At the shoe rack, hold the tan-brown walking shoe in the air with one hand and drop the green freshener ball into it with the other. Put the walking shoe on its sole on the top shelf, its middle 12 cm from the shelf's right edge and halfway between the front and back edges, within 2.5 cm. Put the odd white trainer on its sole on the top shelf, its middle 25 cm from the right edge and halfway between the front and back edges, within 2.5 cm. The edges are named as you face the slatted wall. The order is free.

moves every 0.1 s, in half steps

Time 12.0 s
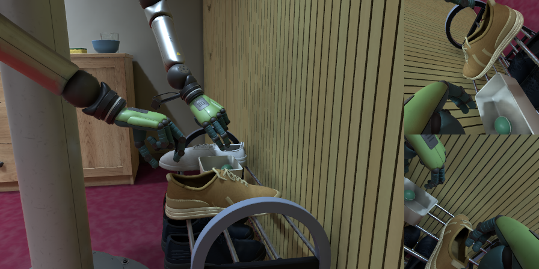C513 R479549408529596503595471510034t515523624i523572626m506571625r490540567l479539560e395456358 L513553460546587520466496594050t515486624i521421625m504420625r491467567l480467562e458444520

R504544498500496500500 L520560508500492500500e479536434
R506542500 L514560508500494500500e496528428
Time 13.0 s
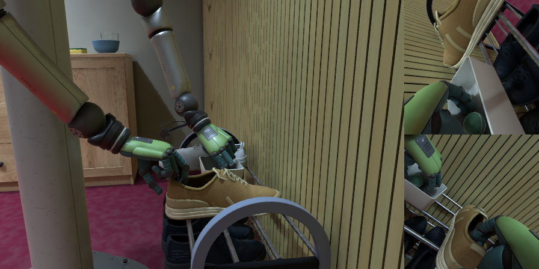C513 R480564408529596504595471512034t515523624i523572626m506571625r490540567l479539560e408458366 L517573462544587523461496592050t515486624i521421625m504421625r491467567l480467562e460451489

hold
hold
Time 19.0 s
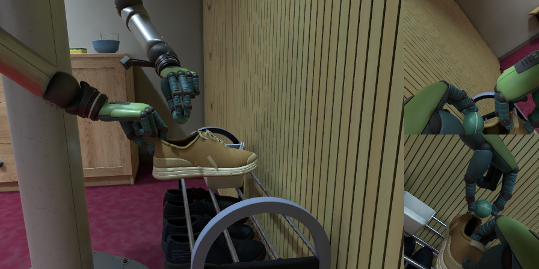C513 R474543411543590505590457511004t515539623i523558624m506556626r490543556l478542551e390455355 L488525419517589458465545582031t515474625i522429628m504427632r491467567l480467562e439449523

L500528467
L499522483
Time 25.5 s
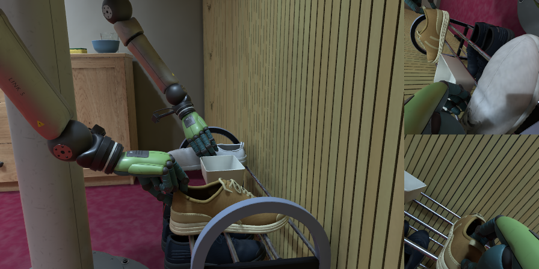C513 R484564391539591513591459512008t516536624i523561625m507557626r490543556l478542551e415456357 L502569490552584518492485598066t515495625i521412625m504417625r487416622l472417610e432454511

Rt499497500i500504500m499504500 Lm500505500r500505500l500504500
Rt499488500i500512500m500513499r500498503l500498504 Lm500505500r500505500l500503500
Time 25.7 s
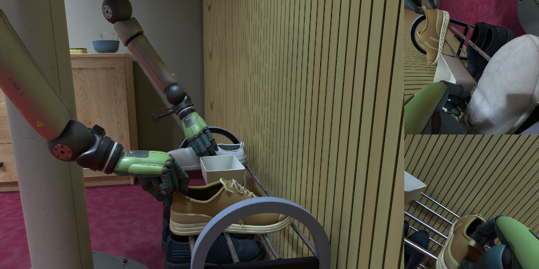C513 R484564391539591513591459512013t516534624i523564625m507559625r490543556l478542551e415456357 L502569490552584518492485598065t515496625i521412625m504420625r487419622l472419610e432454511

Rt498483500i501517500m499517499r500497504l500499503 Lt500501500m500505500r500505500l500503500
Rt499487500i501510500m500511500r500498506l501498506 Lt500498500i500503500m500501500r500502500l500501500
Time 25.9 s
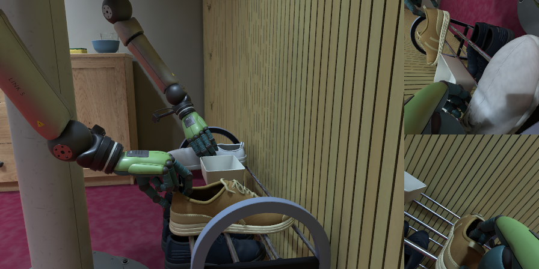C513 R485564392539591513591459512035t515523624i523575625m507571625r490541559l478541554e415456357 L502569490552584517492485598065t515497625i521412625m504421626r487422622l472421610e432454511

Rt500495500i501502500 Lt501481499i499510500m500503499
Ri500496500l500500503 Lt502466496i499517499m500507498l500499500
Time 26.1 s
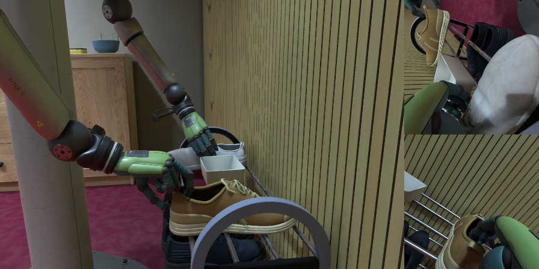C513 R485564391539591513591459512039t515520624i524575625m507573625r490540562l479540557e415456357 L502569490552584518492485598061t515494625i521414625m504421625r487422622l472421610e432454511

Rr500500502l500500502 Lt502460493i499521498m500510497
Rr500500502l500500502
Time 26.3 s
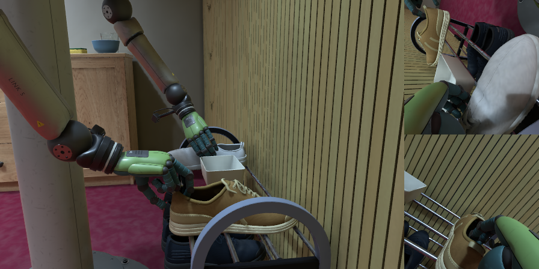C513 R484564391539591513591459512037t515521624i523573625m507573625r490540563l478540558e415456357 L502569490552584517492485598057t515490625i520415625m503421625r487422622l472420610e432454512

Rr500500502l501499502 Lt503461491i500525497m501515497r500505500l500504500
Rr500500502
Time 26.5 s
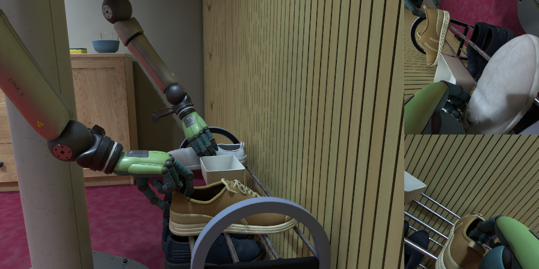C513 R484564391539591513591459512037t515521624i523573625m507573625r490540564l478539559e415456357 L502569490552584517492485598055t515489624i520415625m504422625r487423622l472421610e432454512

Lt503464492i500525497m501515497
Li500524496
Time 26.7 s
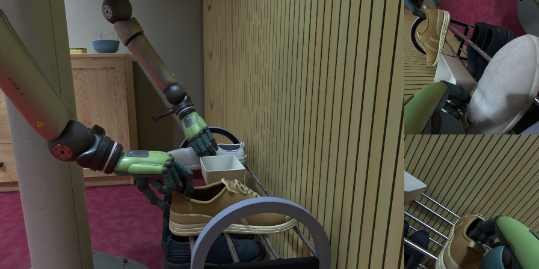C513 R484564391539591513591459512037t515521624i523572625m507573625r490540565l479539559e415456357 L502569490552584517492485598053t515488625i521417625m504423625r487426622l472424610e432454512

hold
hold
hold
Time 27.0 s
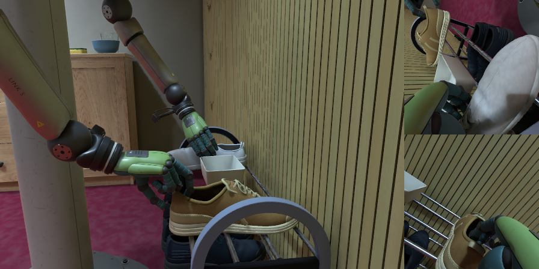C513 R484564391539591513591459512037t515521624i523572625m507573625r490540566l479539559e415456357 L502569490552584517492485598053t515488625i521417625m504424625r487426622l472424610e432454511

R500494500
R500484500
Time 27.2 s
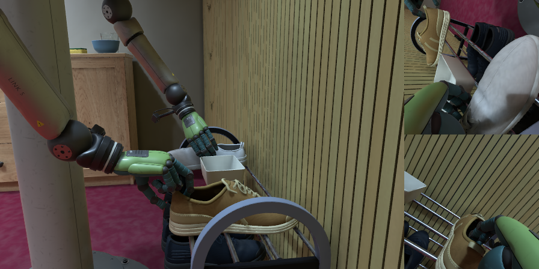C513 R485563391539591513591459512037t515521624i523572625m507573625r490540566l479539559e414456356 L502569490552584517492485598053t515489625i521417625m504424625r487426622l472424610e432454511

R500470500
R501456501e470488450
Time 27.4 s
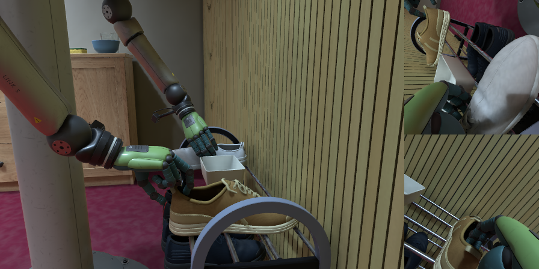C513 R484560391539591513591459512037t515521624i523572625m507573625r490540566l479539559e411455352 L502569490552584517492485598053t515489625i521417625m504424625r487426622l472424610e432454511

R495440493500500497500
R482430484500502494500
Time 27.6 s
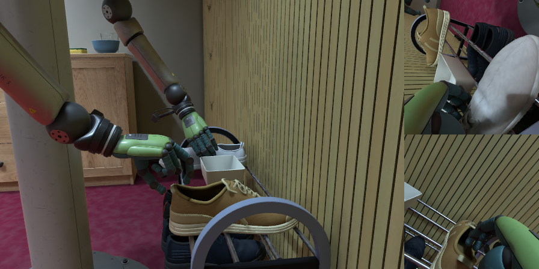C513 R484554391540591513590459512037t515521624i523572625m507573625r490540566l479539559e407453346 L502569490552584517492485598053t515489625i521417625m504424625r487426622l472424610e432454511

R466432469500504489500 Lt504463491
R452438458498506485500
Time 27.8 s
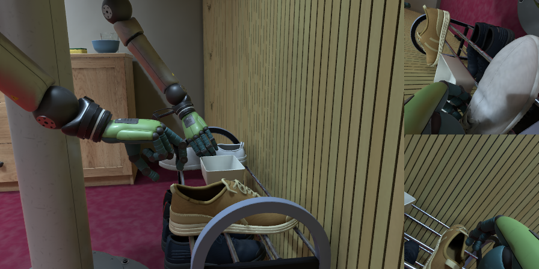C513 R481546388543589512589456511037t515521624i523572625m507573625r490540566l479539559e399451340 L502569490552584517492485598053t515489625i521417625m504424625r487426622l472424610e432454511

R443444453498506482500
R443448453496506480500
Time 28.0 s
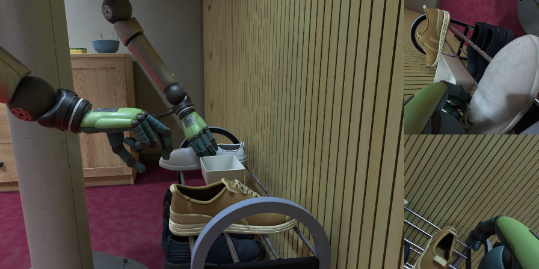C513 R475539383549587510586450509037t515521624i523572625m507573625r490540566l479539559e392447334 L502569490552584517492485598053t515488625i521417625m504424625r487426622l472424610e432454511

R449452455498506482500
R456460462498506485500
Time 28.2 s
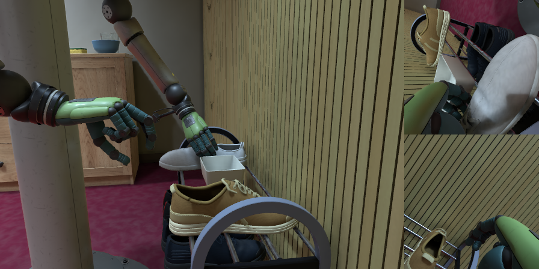C513 R470534378555583507583445508037t515521624i523572625m507573625r490540566l479539559e387444330 L502569490552584517492485598053t515488625i521417625m504424625r487426622l472424610e432454511

R466470472500504489500
R477480481498502493500
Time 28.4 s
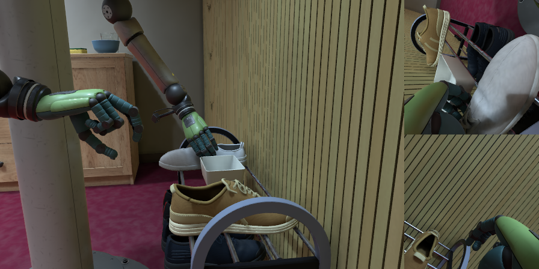C513 R466530375558581506581441507037t515521624i523572625m507573625r490540566l479539559e384441328 L502569490552584517492485598053t515488625i521417625m504424625r487426622l472424610e432454511

R488490489498502496500
R496496496
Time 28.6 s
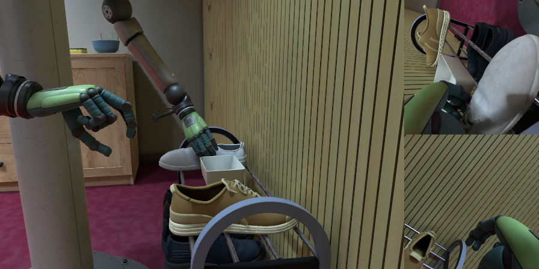C513 R464529373560580505580440507037t515521624i523572625m507573625r490540566l479539559e382440327 L502569490552584517492485598053t515488625i521417625m504424625r487426622l472424610e432454511

hold
hold
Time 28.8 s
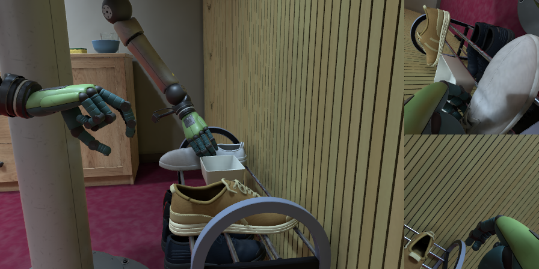C513 R464529373560580505580440507037t515521624i523572625m507573625r490540566l479539559e382440327 L502569490552584517492485598053t515488625i521417625m504424625r487426622l472424610e432454511

L499492499501500499500
L499482499
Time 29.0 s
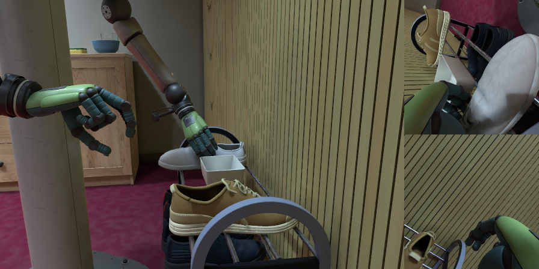C513 R464529373560580505580440507037t515521624i523572625m507573625r490540566l479539559e382440327 L502569490552584518492484598053t516488625i522417625m504424625r487426622l472424610e431454512

L500468497500500497500
L498456496501500496500
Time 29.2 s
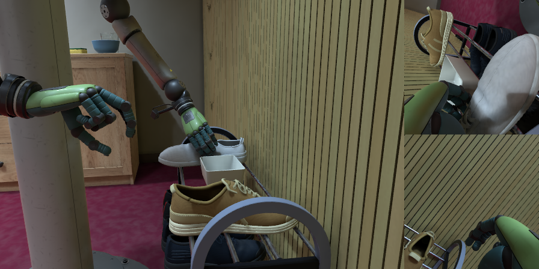C513 R464529373560580505580440507037t515521624i523572625m507573625r490540566l479539559e382440327 L502566490553583518491484598053t516488625i522417625m504424625r487426622l472424610e429453516

L495438493501500496500
L497428489500500494500
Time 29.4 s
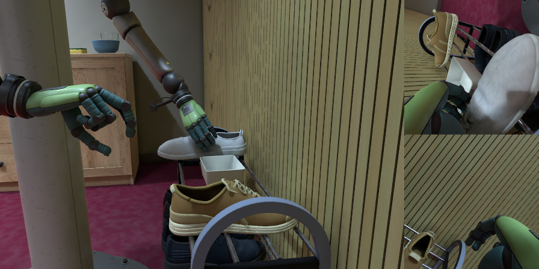C513 R464529373560580505580440507037t515521624i523572625m507573625r490540566l479539559e382440327 L502557489554582519491484598053t516488625i522417625m504424625r487426622l472424610e427449524

L498434482500500494500
L496448478498500496500
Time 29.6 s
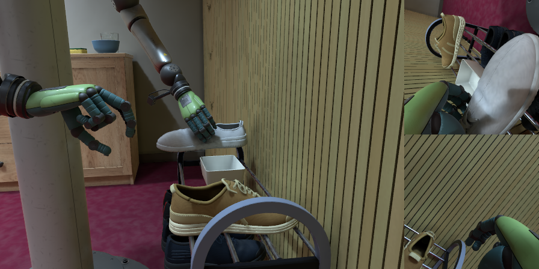C513 R464529373560580505580440507037t515521624i523572625m507573625r490540566l479539559e382440327 L502552487556581519491484598053t516488625i522417625m504424625r487427622l472424610e433442535

L495456485
L493464478499500499500
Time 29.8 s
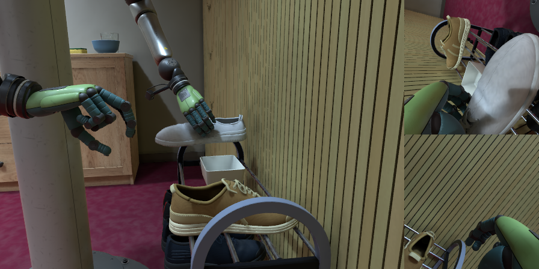C513 R464529373560580505580440507037t515521624i523572625m507573625r490540566l479539559e382440327 L501546485557580518490484598053t516488625i522417625m504424625r487427622l472424610e441437541

L499472466
L498480460500500500500
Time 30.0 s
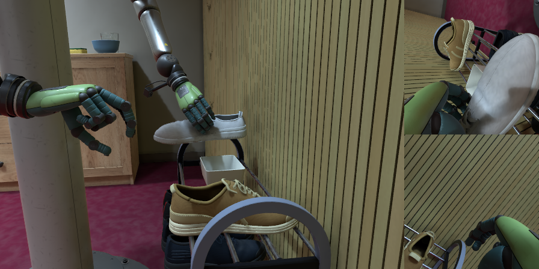C513 R464529373560580505580440507037t515521624i523572625m507573625r490540566l479539559e382440327 L501544482557580518490485598053t516488625i522417625m504424625r487427622l472424610e445435542

L500486470
L501494484
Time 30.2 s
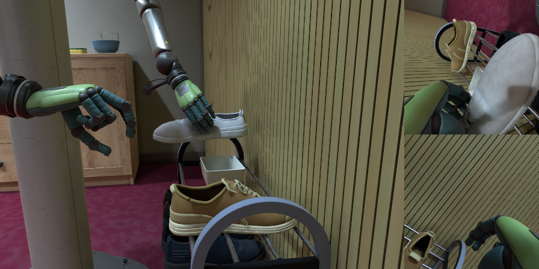C513 R464529373560580505580440507037t515521624i523572625m507573625r490540566l479539559e382440327 L501542478557580519490484598053t516488625i522417625m504424625r487427622l472424610e448434542

L501496490
hold
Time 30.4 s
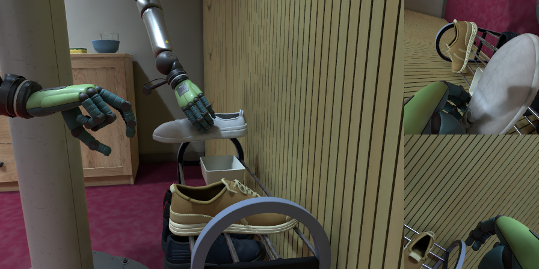C513 R464529373560580505580440507037t515521624i523572625m507573625r490540566l479539559e382440327 L501542477557580519490484598053t516488625i522417625m504424625r487427622l472424610e449434542

hold
hold
L502500489500498500500
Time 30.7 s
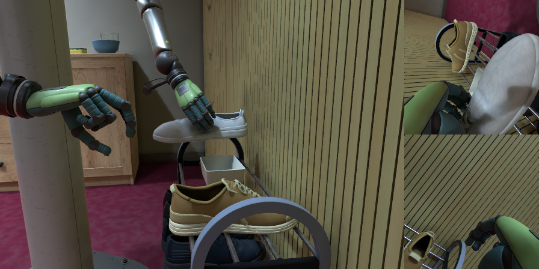C513 R464529373560580505580440507037t515521624i523572625m507573625r490540566l479539559e382440327 L501542477557580518490485598053t516488625i522417625m504424625r487427622l472424610e449434542

L506502473
L512502449
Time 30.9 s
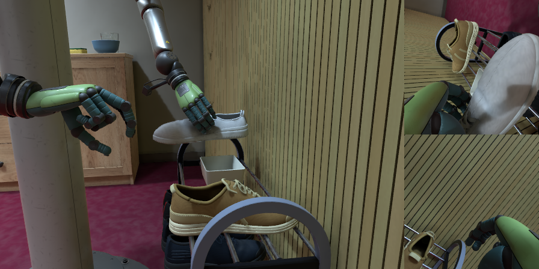C513 R464529373560580505580440507037t515521624i523572625m507573625r490540566l479539559e382440327 L501542475557580519489485598053t516488625i522417625m504424625r487427622l472424610e450435540

L514504429
L519504411499500501500e542524446
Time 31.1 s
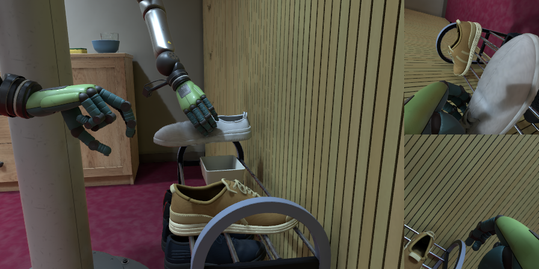C513 R464529373560580505580440507037t515521624i523572625m507573625r490540566l479539559e382440327 L503543467557580519489485598053t516488625i522417625m504424625r487427622l472424610e453437535

L520504401e544526434
L521504400499500501500e538526429
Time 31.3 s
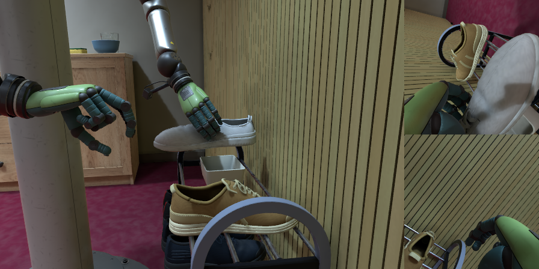C513 R464529373560580505580440507037t515521624i523572625m507573625r490540566l479539559e382440327 L505543456556580519489485598053t516488625i522417625m504424625r487427622l472424610e458440528

L520506396e534526422
L520506399499498501500e531524419
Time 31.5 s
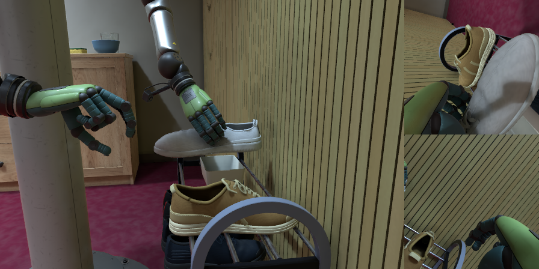C513 R464529373560580505580440507037t515521624i523572625m507573625r490540566l479539559e382440327 L507544445556581518489485598053t516488625i522417625m504424625r487427622l472424610e462443520

L521512400496498502500e523524413
L521536416
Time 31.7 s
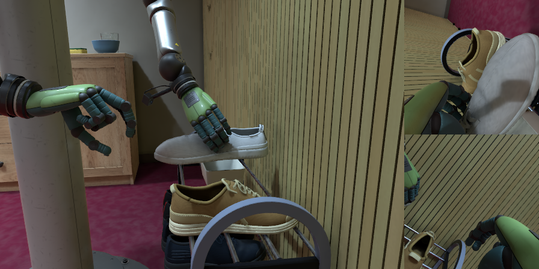C513 R464529373560580505580440507037t515521624i523572625m507573625r490540566l479539559e382440327 L509546434555581518488486598053t516488625i522417625m504424625r487427622l472424610e464446510

L517558437
L511562464
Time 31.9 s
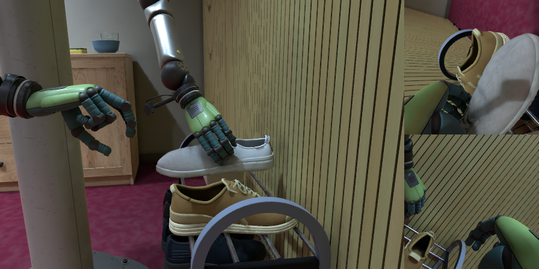C513 R464529373560580505580440507037t515521624i523572625m507573625r490540566l479539559e382440327 L511550428555581518488487598053t516488625i522417625m504424625r487427622l472424610e463449498

L507558490
L503554503e466518431
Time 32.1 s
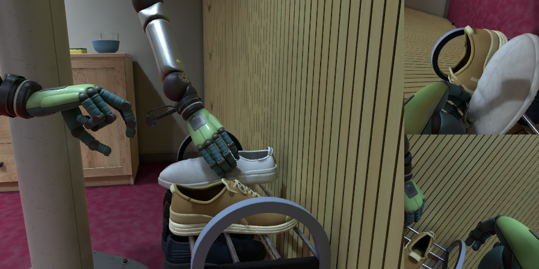C513 R464529373560580505580440507037t515521624i523572625m507573625r490540566l479539559e382440327 L512557425555581518488487598053t516488625i522417625m504424625r487427622l472424610e459452490

L499544501e479510437
L499532501e495500444
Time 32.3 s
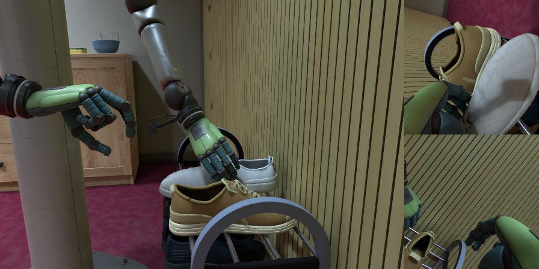C513 R464529373560580505580440507037t515521624i523572625m507573625r490540566l479539559e382440327 L513564425555582518488487598053t516488625i522417625m504424625r487427622l472424610e456453483

L492532500501500501500e505494442
L486532501
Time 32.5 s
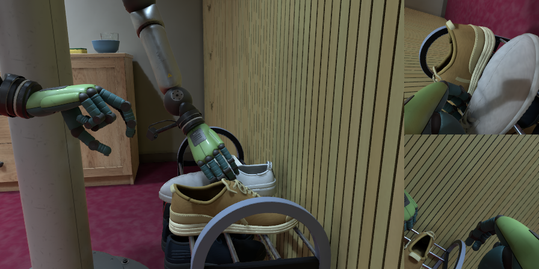C513 R464529373560580505580440507037t515521624i523572625m507573625r490540566l479539559e382440327 L512567425555582518488486598053t516488625i522417625m504424625r487427622l472424610e456452477

L500518500
L516504501499500499500e503486440
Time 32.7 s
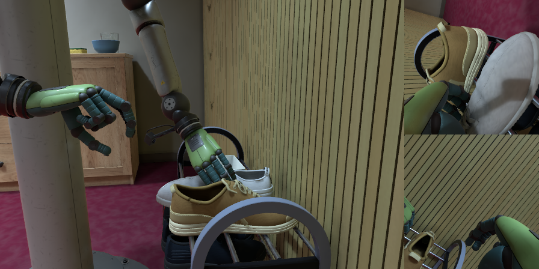C513 R464529373560580505580440507037t515521624i523572625m507573625r490540566l479539559e382440327 L511569425555582518489486598053t516489624i521418625m504425625r487427622l472424610e457451470

Le500492462
Lt502462491i499520497m500510497
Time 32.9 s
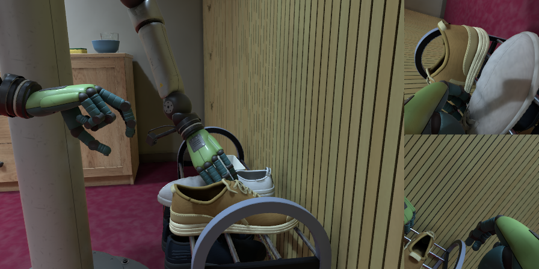C513 R464529373560580505580440507037t515521624i523572625m507573625r490540566l479539559e382440327 L512569425555582517489486598053t516489624i522418625m504425625r487427622l472424610e457450465

hold
hold
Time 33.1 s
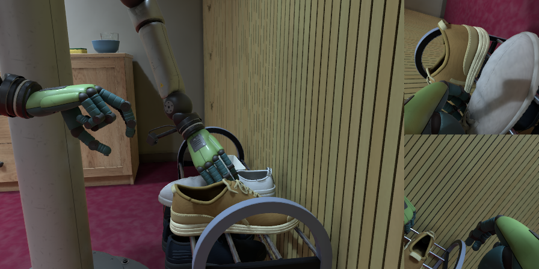C513 R464529373560580505580440507037t515521624i523572625m507573625r490540566l479539559e382440327 L512569425555582517489486598053t516489624i521418625m504425625r487427622l472424610e457450465

Lt502469494i499517498m500509498
Lt500488499i500507500m500503499
Lt500501500i501500500m501500500
